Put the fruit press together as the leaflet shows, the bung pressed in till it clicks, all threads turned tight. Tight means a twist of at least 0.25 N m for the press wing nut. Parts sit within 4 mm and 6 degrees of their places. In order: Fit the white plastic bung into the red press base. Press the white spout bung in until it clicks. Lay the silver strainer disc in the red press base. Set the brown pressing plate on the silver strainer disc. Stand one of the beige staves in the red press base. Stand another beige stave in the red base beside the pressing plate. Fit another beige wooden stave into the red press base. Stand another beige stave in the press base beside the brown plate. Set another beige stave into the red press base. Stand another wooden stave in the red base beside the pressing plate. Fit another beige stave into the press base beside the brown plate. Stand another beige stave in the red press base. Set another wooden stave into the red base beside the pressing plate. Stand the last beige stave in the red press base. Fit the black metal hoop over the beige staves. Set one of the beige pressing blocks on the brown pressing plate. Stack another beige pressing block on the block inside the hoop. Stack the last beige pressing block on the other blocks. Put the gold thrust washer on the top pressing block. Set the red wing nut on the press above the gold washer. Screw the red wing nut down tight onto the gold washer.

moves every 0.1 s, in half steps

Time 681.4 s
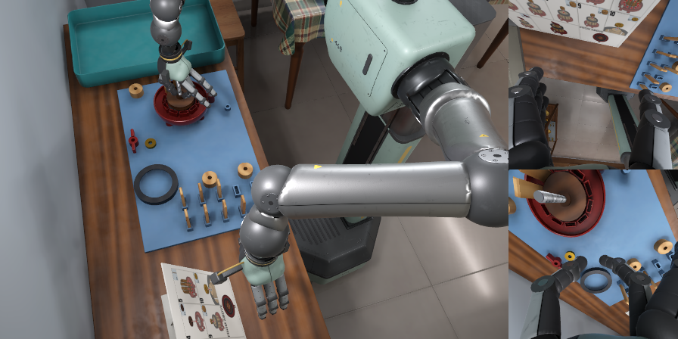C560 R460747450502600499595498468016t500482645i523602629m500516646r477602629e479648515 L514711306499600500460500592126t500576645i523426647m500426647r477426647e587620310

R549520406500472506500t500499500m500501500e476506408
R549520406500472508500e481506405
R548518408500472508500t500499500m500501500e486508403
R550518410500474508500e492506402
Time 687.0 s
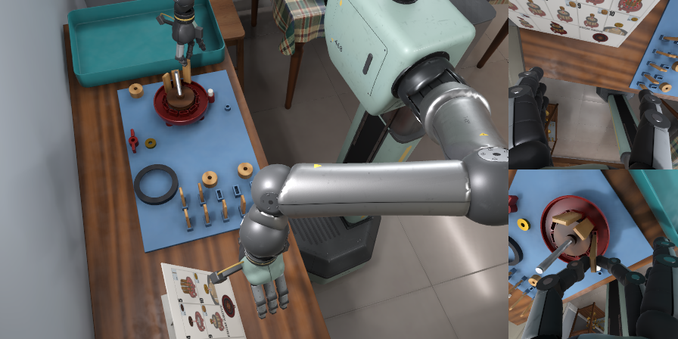C560 R460754492495599485536516592003t500489644i523585642m500510646r477586642e508662558 L514711307499600500460500592126t500576645i523426647m500426647r477426647e587620310

hold
hold
R501512496
R500524494
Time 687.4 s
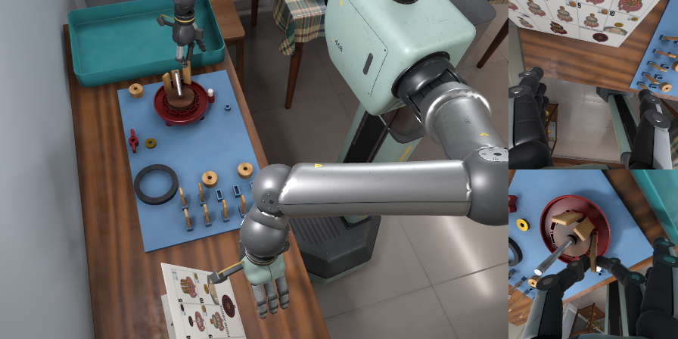C560 R460756492495599485536516592003t500489644i523585642m500510646r477586642e507662558 L514711307499600500460500592126t500576645i523426647m500426647r477426647e587620310

R502522494
R502514499
R502512501
R502510501
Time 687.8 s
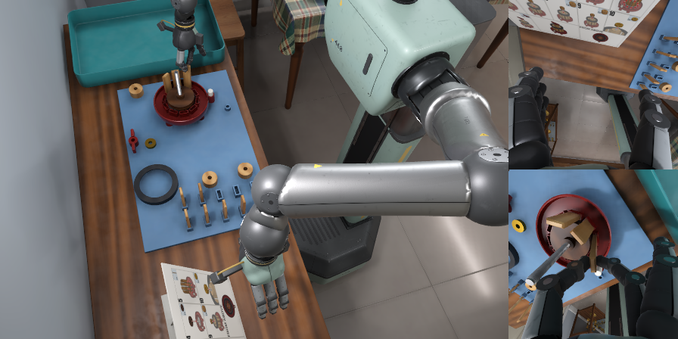C560 R460760491495599485536516592003t500489644i523585642m500510646r477586642e506663557 L514711307499600500460500592126t500576645i523426647m500426647r477426647e587620310

R501504496
R499502489
R497504487
R499506489
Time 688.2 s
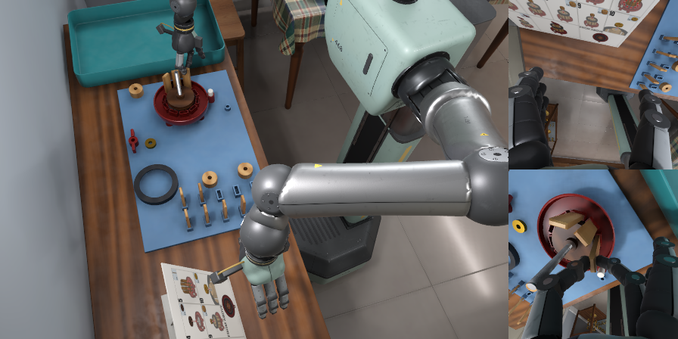C560 R459761489495599485536516592004t500489645i523585642m500510646r477586642e504663555 L514711307499600500460500592126t500576645i523426647m500426647r477426647e587620310

R500514494
R501518498
R502512501
R504504501
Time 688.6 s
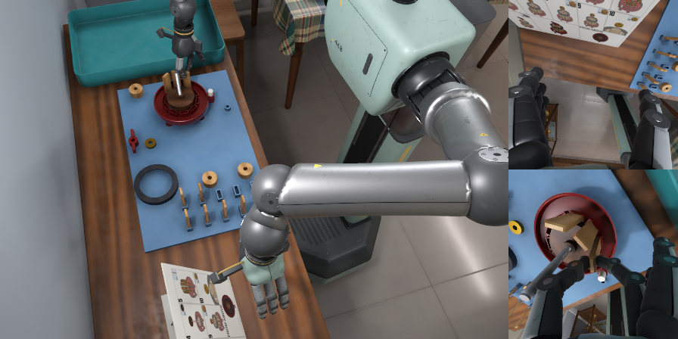C560 R459764489495599485536516592004t500489645i523585642m500510646r477586642e503663554 L514711307499600500460500592126t500576645i523426647m500426647r477426647e587620310

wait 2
Rt500506497m500491496
Rt500502499m500497499r500501500
Rt500499500m500501500
hold
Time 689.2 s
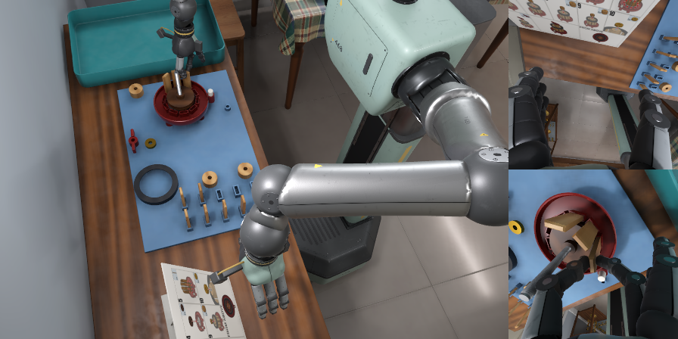C560 R459764489495599485536516592006t500488645i523585642m500511646r477586642e503663554 L514711307499600500460500592126t500576645i523426647m500426647r477426647e587620310

Rt500499500m500501500
Rt500499500r500498501
Rt500497500i500501499m500503500r500499501
Rt500497500
Ri500503498r500503498
Ri500510494r500509494
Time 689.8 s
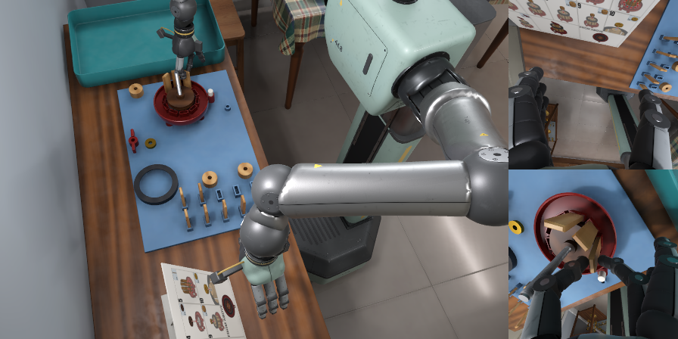C560 R459764489495599485536516592012t500484645i523586641m500514646r477586642e503663554 L514711307499600500460500592126t500576645i523426647m500426647r477426647e587620310

R502494501i500512491r500513491
R502474501i500510492
R502450499i500508493r500505496
R502424499i500506495r500506495
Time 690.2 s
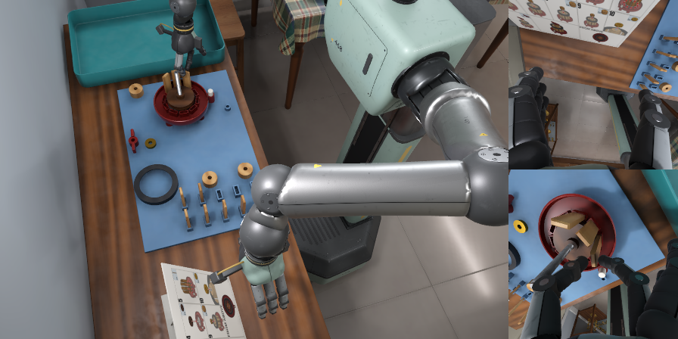C560 R459759489495599485536516592013t500484645i523598633m500515647r477597634e504663555 L514711307499600500460500592126t500576645i523426647m500426647r477426647e587620310

R502408494i500504497r500505496
R507414473502506499500
R511434447505514497500t500499500m500501500r500502498
R514470421507520496500
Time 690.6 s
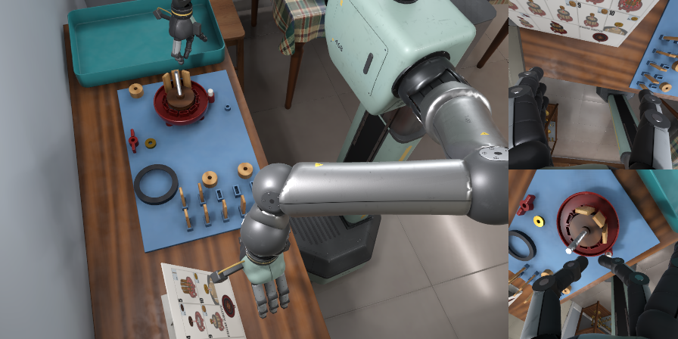C560 R460742484494599487540514590014t500484645i523602629m500515647r477602630e502658553 L514711307499600500460500592126t500576645i523426647m500426647r477426647e587620310

R517504403507524496500m500501500
R519520395507526496500t500499500r500502498e423472402
R521520396505526495500m500501500
R521518396505526495500r500503497
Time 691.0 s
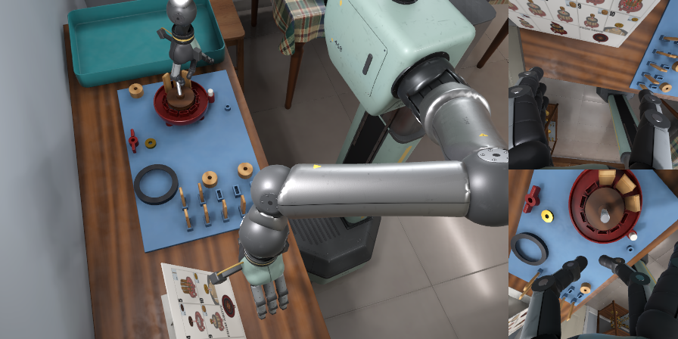C560 R463745462495600494557508582015t500483645i523602629m500516647r477600631e487652534 L514711306500600500460500592126t500576645i523426647m500426647r477426647e587620310

R520518398506526493500t500499500m500501500
R518518397506528493500e452494381
R518520399506528493500t500499500m500501500e464484374
R518518399504526495500e475490379
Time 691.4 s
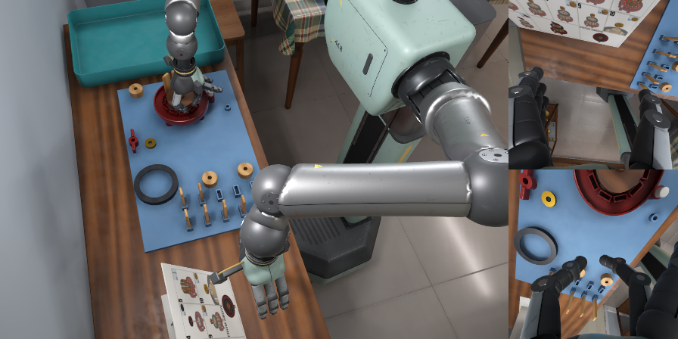C560 R467749440500600500573500569017t500482645i523602629m500517647r477600631e477650507 L514711306499600500460500592126t500576645i523426647m500426647r477426647e587620310

R518516399504526495500e482506385
R518518399504526493500e488518385
R517520401504526493500t500499500m500501500
R518520399504526493500
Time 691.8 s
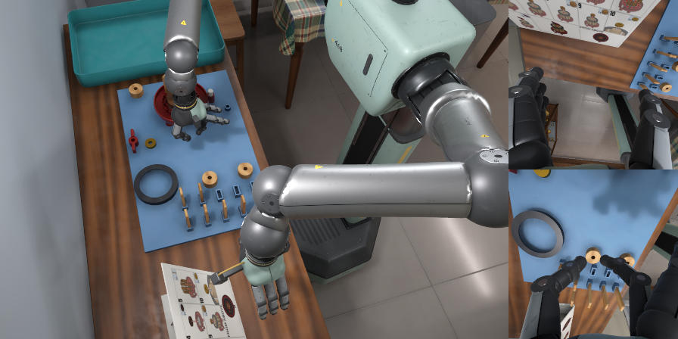C560 R471753417505600503585494553018t500481645i523602629m500517647r477600631e475653482 L514711306499600500460500592126t500576645i523426647m500426647r477426647e587620310

R517518401502526492500t500499500
R517518401502526492500t500499500e522512392
R516520405502526494500e530510392
R514524419501522496500
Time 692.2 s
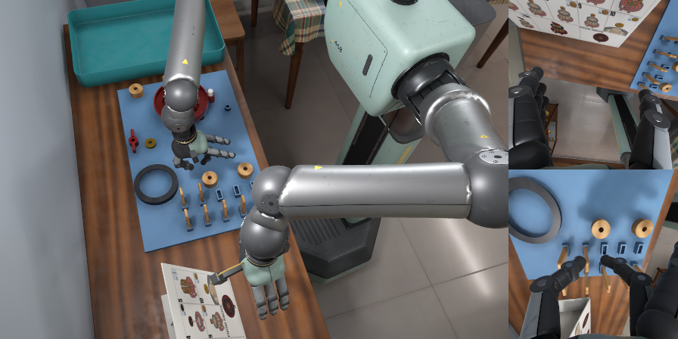C560 R474758395511599504593488535020t500480645i523602629m500518647r477600631e479657459 L514711306499600500460500592126t500576645i523426647m500426647r477426647e587620310

R513532439501516496500
R507522469499510498500
R502506492498504499500
hold
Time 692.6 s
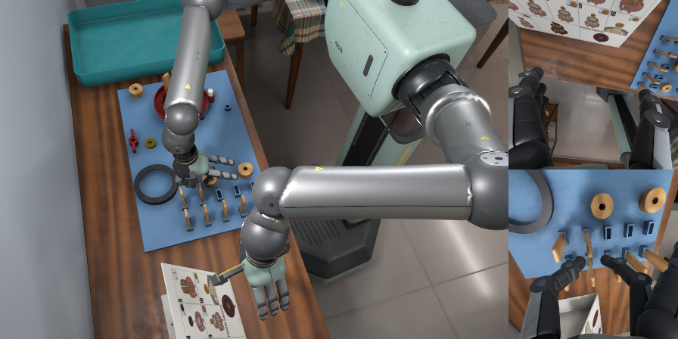C560 R476763386514599504595486527020t500480645i523602629m500518647r477600631e483662450 L514711306499600500460500592126t500576645i523426647m500426647r477426647e587620310

hold
hold
hold
R499500502
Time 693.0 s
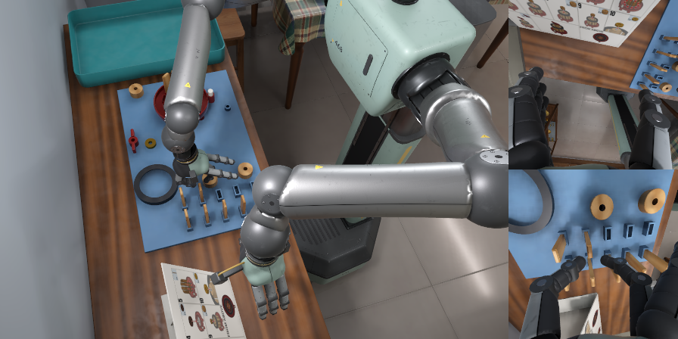C560 R476762387513599504595486527020t500480645i523602629m500518647r477600631e483661451 L514711306499600500460500592126t500576645i523426647m500426647r477426647e587620310

R499500504
hold
hold
hold
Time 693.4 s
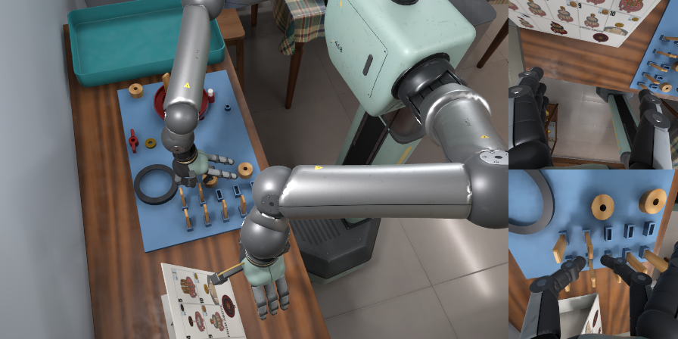C560 R476763387513599504595486527020t500480645i523602629m500518647r477600631e482662451 L514711306499600500460500592126t500576645i523426647m500426647r477426647e587620310

hold
R503514503
R503532503502498501500t500502500m500498500r500502498
R503540505t500505500m500495500
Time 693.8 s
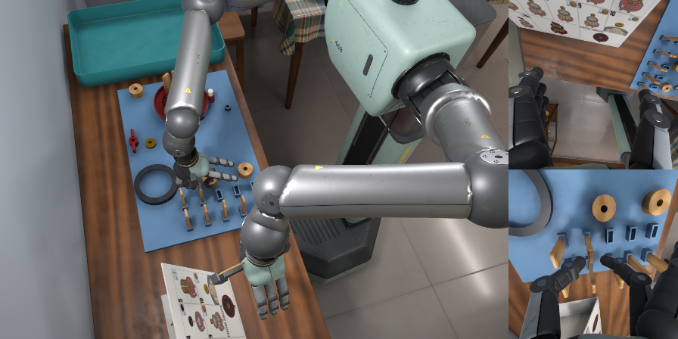C560 R476767387513599505595486528019t500481645i523602629m500517647r477600632e483664450 L514711306499600500460500592126t500576645i523426647m500426647r477426647e587620310

R501536502t500505500m500495500
R501520502t500505500m500495500
Rt500505500m500495500
Rt500505500m500495500
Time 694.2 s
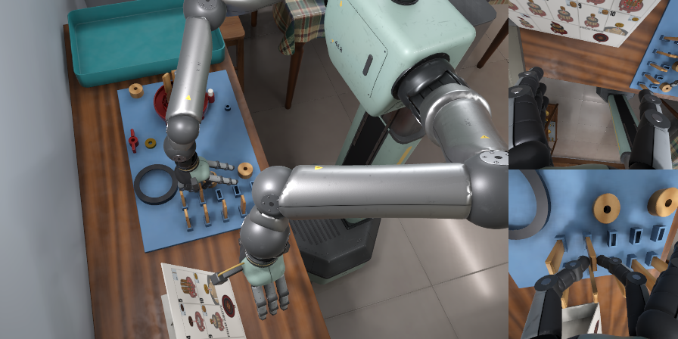C560 R476771387513599505595486528007t500487645i523602629m500511647r477600632e483667448 L514711306499600500460500592126t500576645i523426647m500426647r477426647e587620310

Rt500505500m500495500
Rt500502499m500497498
Rt500504498i500498502m500492496r500502499
Rt500507496i500494505m500487494r500498502
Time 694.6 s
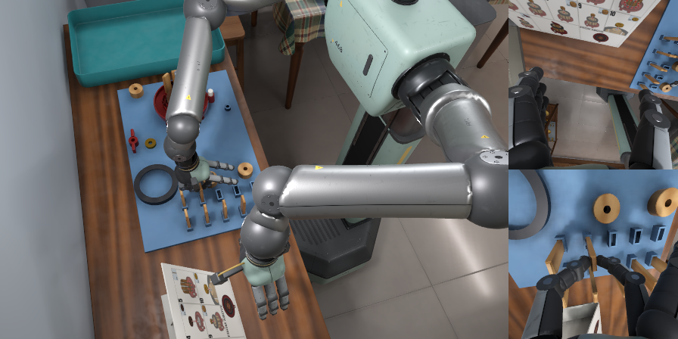C560 R476771387513599505595486528004t500488645i523601630m500510646r477600632e483667448 L514711306499600500460500592126t500576645i523426647m500426647r477426647e587620310

R501496502t500508496m500487494r500494504
R501478502t500508496i500494505m500487494r500494505
R501454504i500494505r500494505
R498428514t500508497i500493505r500493505
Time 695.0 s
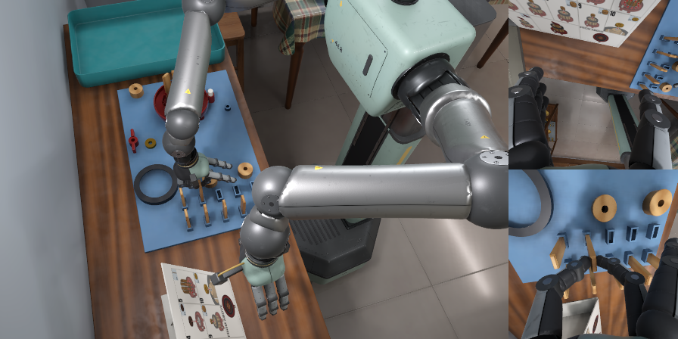C560 R476765387513599505595486528003t500489644i523594636m500509646r477593637e483664449 L514711306499600500460500592126t500576645i523426647m500426647r477426647e587620310

R492414529500502500500i500494504r500495504
R481428555500506500500e484448550
R470452579500508500500i500495503r500497502e481450567
R464474594501510498500e480466580
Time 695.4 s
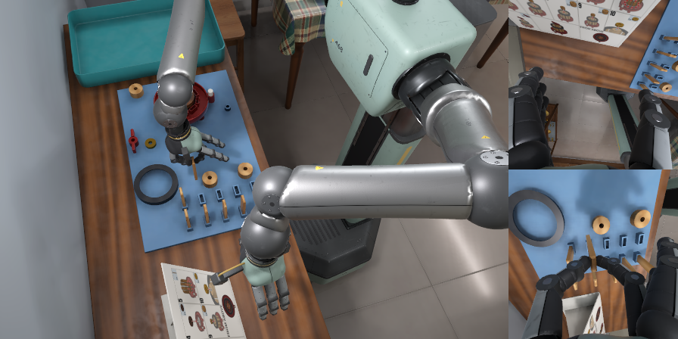C560 R470751400513599504596487524003t500488645i523588641m500509646r477588640e479652462 L514711306499600500460500592126t500576645i523426647m500426647r477426647e587620310

R463490598501510498500i500495503r500499501e482486580
R462498599500510500500e485492583
R462498599500510500500
R464496600500510500500
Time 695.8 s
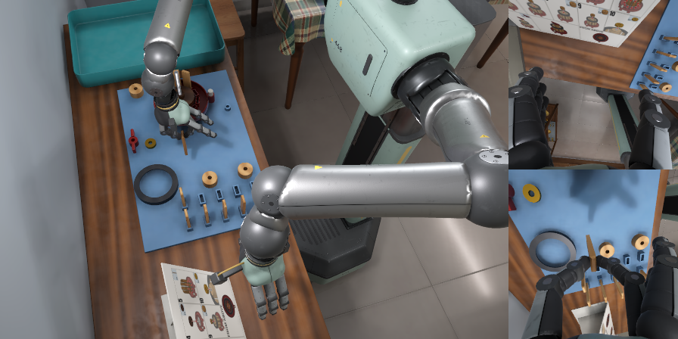C560 R462751420514599503598486516003t500488645i523584643m500509646r477587641e475650481 L514711306499600500460500592126t500576645i523426647m500426647r477426647e587620310

R464496600500512500500
R462496599500512500500
R463498598500510500500
R462498599500510500500e509496565
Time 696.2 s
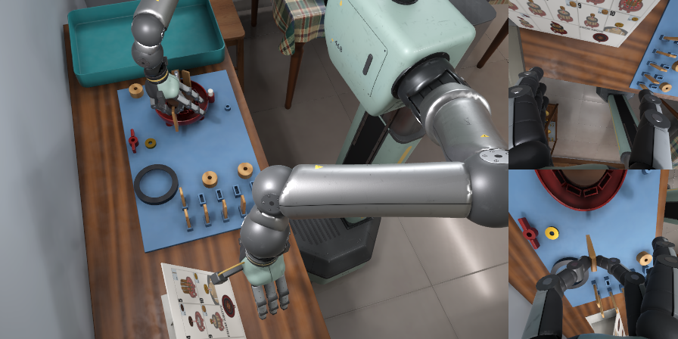C560 R453750442514599501599486508003t500488645i523584643m500509646r477587641e476650499 L514711306499600500460500592126t500576645i523426647m500426647r477426647e587620310

R463496598500510500500
R463496598502510501500
R463496598502510501500
R463496596500510500500
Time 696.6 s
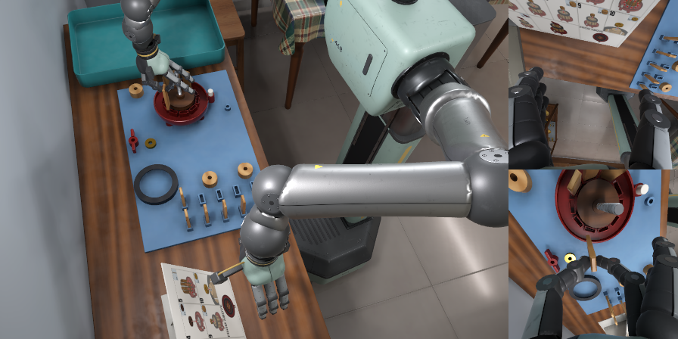C560 R445750462514599500599486501003t500488645i523584643m500509646r477587641e479649513 L514711306499600500460500592126t500576645i523426647m500426647r477426647e587620310

R466500594500510500500
R473512574499508502500
R484524550501506502500
R493518525502502501500
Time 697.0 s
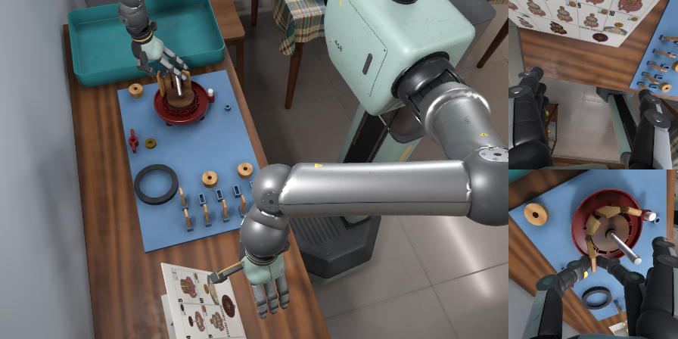C560 R439753476514599499599486495003t500488645i523584643m500509646r477587641e481651521 L514711307499600500460500592126t500576645i523426647m500426647r477426647e587620310

hold
R502498499
hold
hold
hold
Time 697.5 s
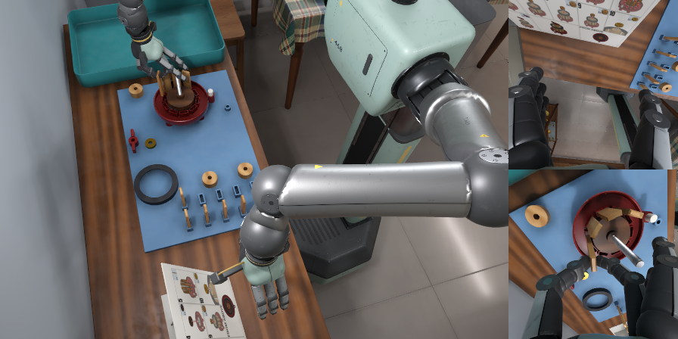C560 R439753477514599500599486495003t500488645i523584643m500509646r477587641e481652521 L514711306499600500460500592126t500576645i523426647m500426647r477426647e587620310

hold
R502498499
hold
hold
hold
